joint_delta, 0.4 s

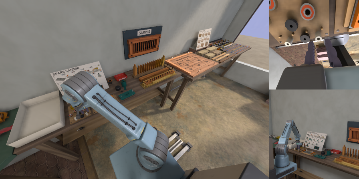R joints -33 48 -6 89 -6 50 10, 561 282 50, 0 0 -100, 1 -100 0, 24. Torso joints 529. Base. Camera 10 141 688, 61 -38 -70, -53 -85 0

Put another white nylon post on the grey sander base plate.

R504512503503506482502500 B500500500
